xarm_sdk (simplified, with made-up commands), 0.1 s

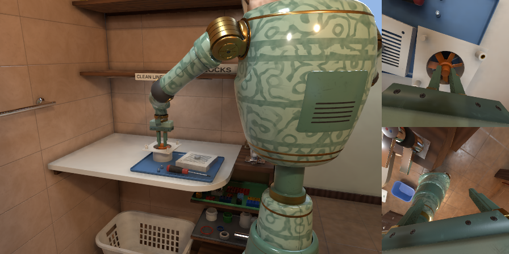R 239 -169 202, 0 0 -100, 21 -98 0, 110. L 503 400 85, 1 0 -100, 49 87 0, 20. Base. Camera -780 511 514, 95 -19 -26, -20 -98 0
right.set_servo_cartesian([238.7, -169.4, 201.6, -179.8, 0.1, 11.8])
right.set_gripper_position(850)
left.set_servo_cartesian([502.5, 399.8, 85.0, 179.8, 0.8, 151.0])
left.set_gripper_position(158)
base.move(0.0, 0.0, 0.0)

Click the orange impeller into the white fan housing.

right.set_servo_cartesian([238.5, -169.3, 201.4, -179.8, 0.2, 11.8])
left.set_servo_cartesian([502.8, 399.9, 85.5, 179.7, 0.8, 150.9])
left.set_gripper_position(405)
base.move(-0.1, 0.0, 0.0)
